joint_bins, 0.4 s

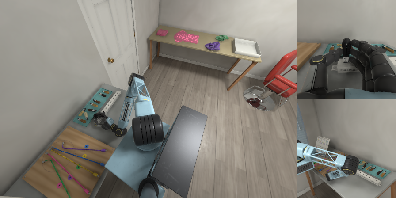R joints 51 103 30 129 -50 -100 31, 600 16 58, 100 1 1, 1 -100 0, 20, tips 0 -23 176, 30 21 178, 0 20 178, -30 19 178. Torso joints 699. Base. Camera -25 141 969, 28 -50 -82, -87 -49 0

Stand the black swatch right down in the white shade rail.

128 129 127 126 127 128 129 9 128 128 128 128 128 128 128 128 128 128 128 128 128 128 128 128
